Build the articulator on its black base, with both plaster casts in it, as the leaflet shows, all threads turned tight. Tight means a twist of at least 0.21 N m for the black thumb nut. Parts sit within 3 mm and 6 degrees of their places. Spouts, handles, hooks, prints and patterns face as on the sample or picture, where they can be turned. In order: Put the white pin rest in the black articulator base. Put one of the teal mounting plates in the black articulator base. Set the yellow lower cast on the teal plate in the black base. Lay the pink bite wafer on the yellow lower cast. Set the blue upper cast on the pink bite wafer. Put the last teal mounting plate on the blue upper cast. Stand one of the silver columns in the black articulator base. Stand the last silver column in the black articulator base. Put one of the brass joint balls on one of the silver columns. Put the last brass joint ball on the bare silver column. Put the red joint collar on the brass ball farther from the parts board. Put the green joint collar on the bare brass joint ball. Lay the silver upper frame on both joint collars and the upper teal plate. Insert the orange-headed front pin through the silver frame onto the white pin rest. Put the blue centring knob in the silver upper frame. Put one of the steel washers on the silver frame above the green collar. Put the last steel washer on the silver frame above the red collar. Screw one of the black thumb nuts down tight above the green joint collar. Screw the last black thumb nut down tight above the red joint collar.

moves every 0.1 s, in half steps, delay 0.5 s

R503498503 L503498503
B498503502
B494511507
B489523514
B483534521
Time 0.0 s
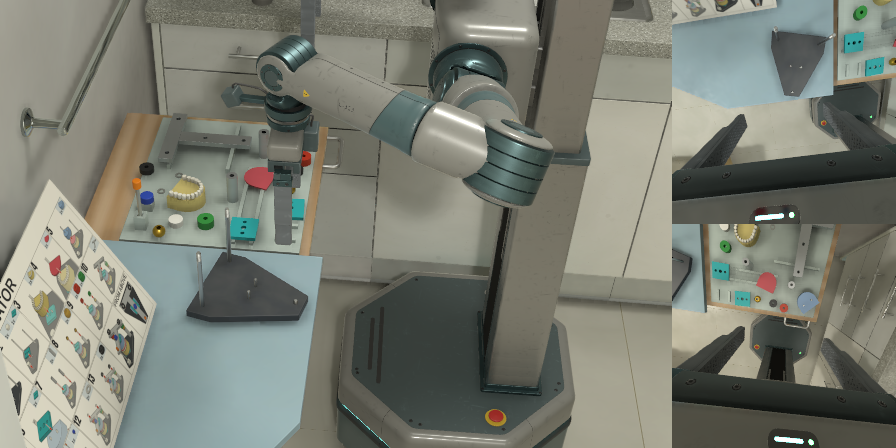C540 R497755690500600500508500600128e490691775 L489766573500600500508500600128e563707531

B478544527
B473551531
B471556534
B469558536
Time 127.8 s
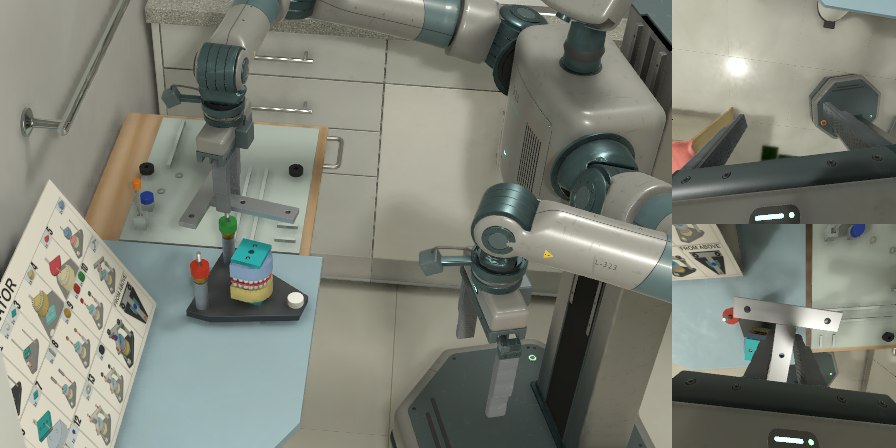C540 R464786600500600500530499595031e488726683 L556766492500600500482500598128e638708471

hold
hold
hold
hold
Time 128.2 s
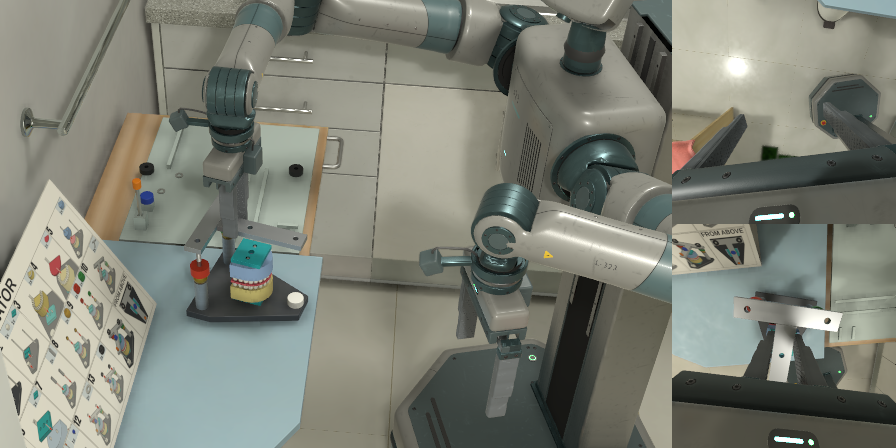C540 R467788588500600500532500595031e488727671 L556767492500600500482500598128e637707471

hold
R502496504
R503496505
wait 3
R500500503
R500502503
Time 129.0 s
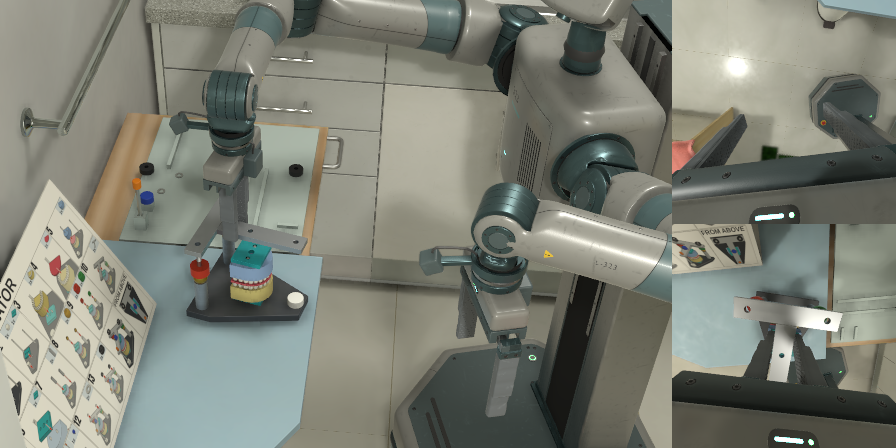C540 R467789588500600500532500595031e488728671 L556766492500600500482500598128e638707471

R502508504
R503512503
R503516503
R502518501
R502518501
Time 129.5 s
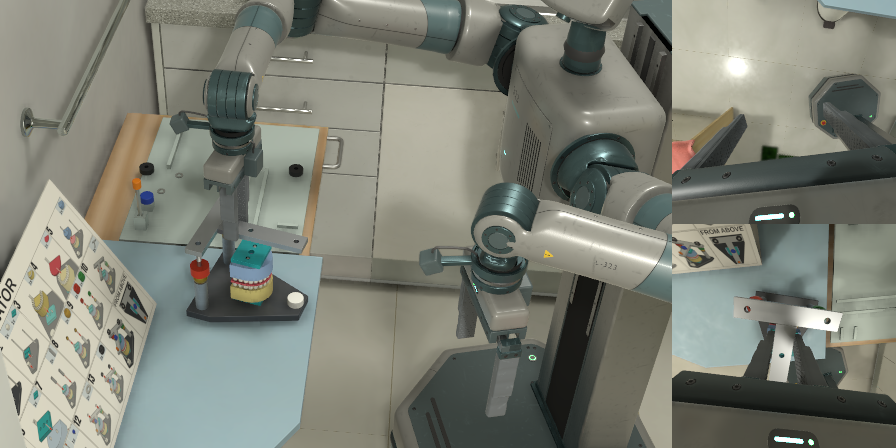C540 R467789588500600500532500595031e488728671 L556766492500600500482500598128e638707471

R503516503
R503516503
R503514503
hold
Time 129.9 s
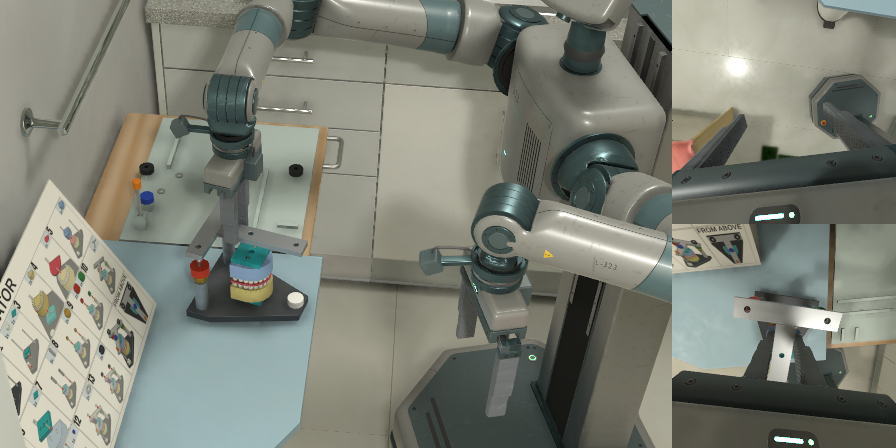C540 R467791588500600500532500595031e488729671 L556766492500600500482500598128e638707471

R500502503
hold
hold
R503504503
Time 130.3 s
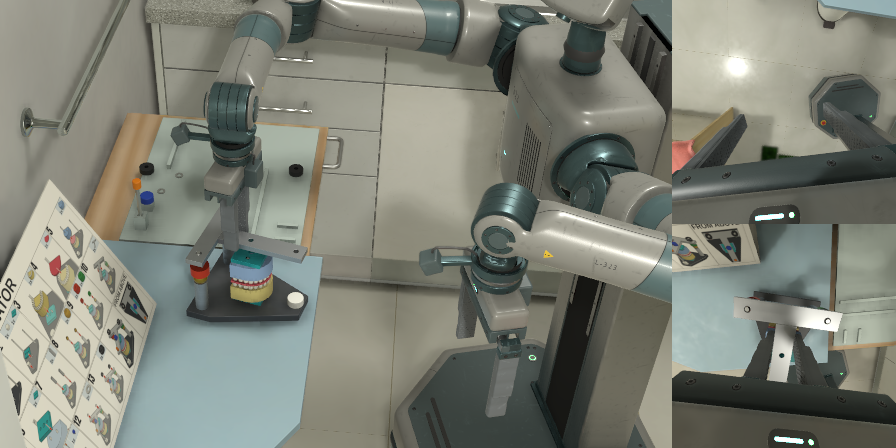C540 R467795588500600500532500595031e488731671 L556766492500600500482500598128e638707471

R503512503
R503512503
R500508503500500500510
hold
hold
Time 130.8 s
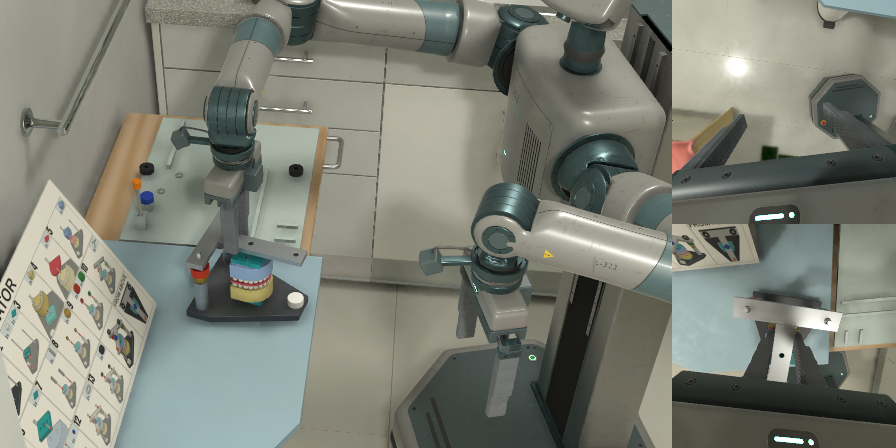C540 R467796588500600500532500595031e487732671 L556766492500600500482500598128e638707471

hold
hold
hold
R499466507
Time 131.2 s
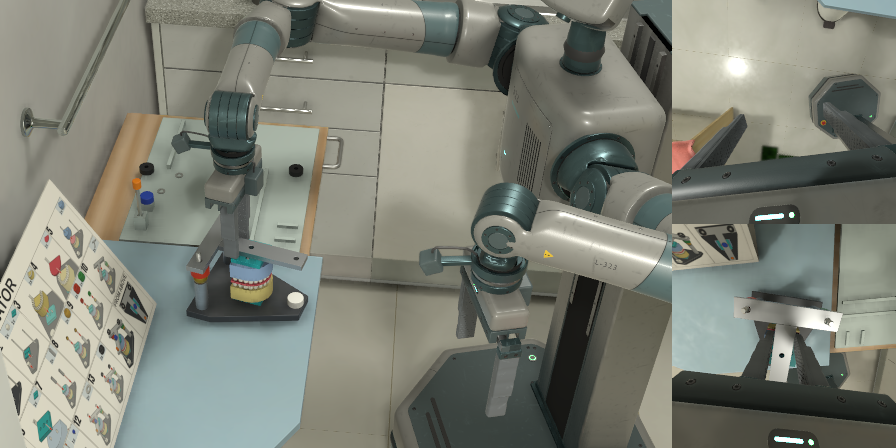C540 R467798588500600500532500595042e487733672 L555766492500600500482500598128e638707471

R493436518
R474416546502498501500
R456426576500494503500
R436452600502492504500e503474571
R422478613502492504487
R417500616502492504500
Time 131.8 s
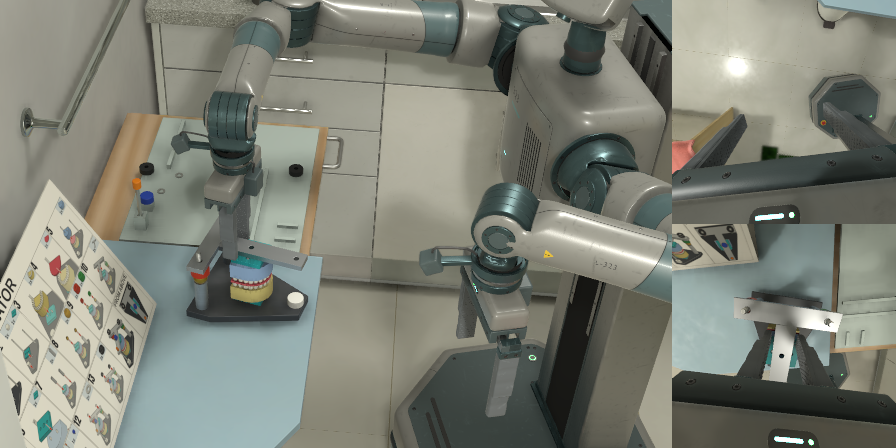C540 R467798589500600500532500595041e487733671 L555766492500600500482500598128e638708471

R414512613502492504500
R412524609500492506500
R408530605502492507500
R403536598502492507500
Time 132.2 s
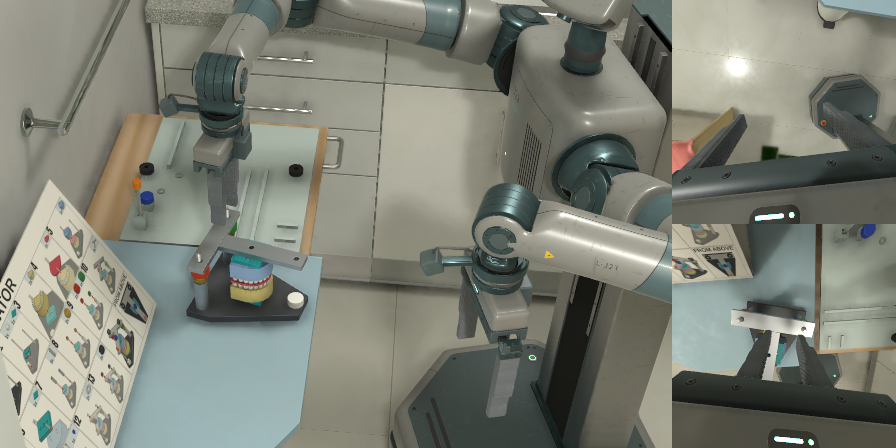C540 R461786598498600500530500596041e488727679 L556766492500600500482500598128e638707471

R399540590502492507500
R404542573502492504500
R411538558502494504500
R429532537
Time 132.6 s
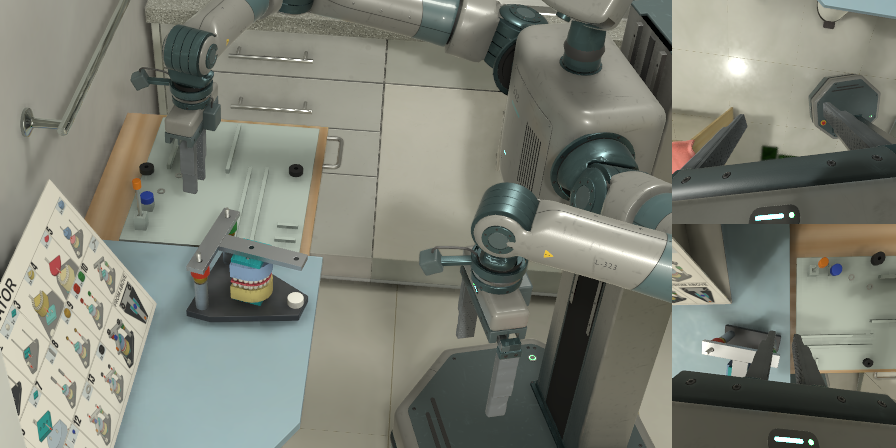C540 R446787617496600501525500597028e488728692 L556766492500600500482500598128e638708470

R448520521500498506500
R472512508500498503500
hold
hold
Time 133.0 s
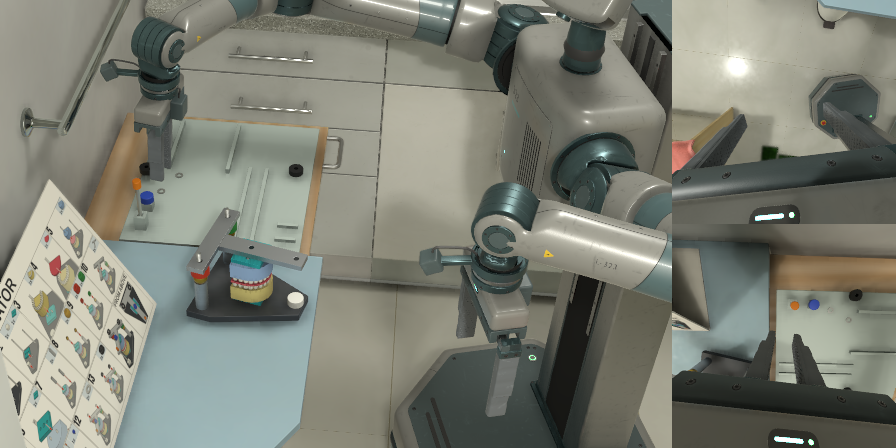C540 R429794633493600501520500598028e487733698 L556766492500600500482500598128e638708470

hold
hold
hold
hold
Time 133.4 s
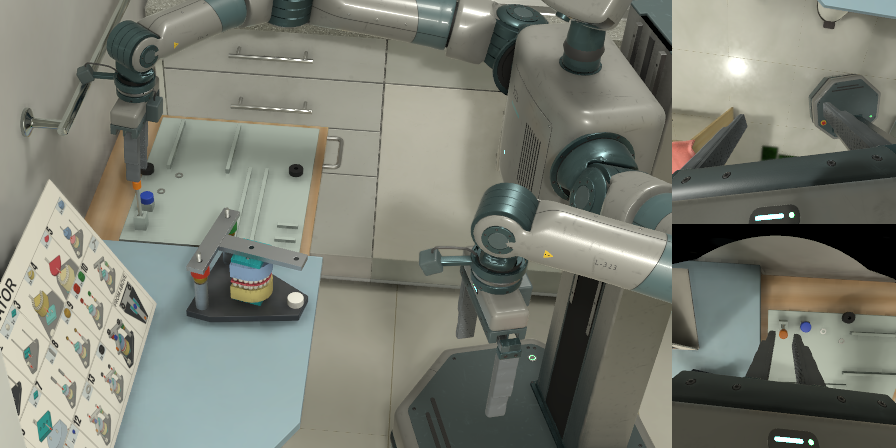C540 R418798637492600502518500598028e486737694 L555766492500600500482500598128e638708470

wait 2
R503514503
R504532501
R504540501
R502534501
R500520503
R503510503
